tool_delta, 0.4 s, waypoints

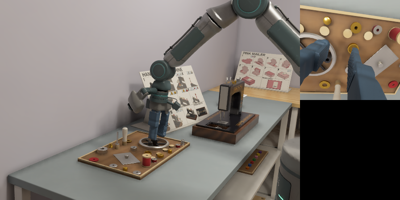R 36 441 1297, -9 100 -5, -63 -9 -77, 38. Base. Camera 521, 1 23 97, 100 -5 0

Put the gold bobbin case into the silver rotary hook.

R497529541498501493500
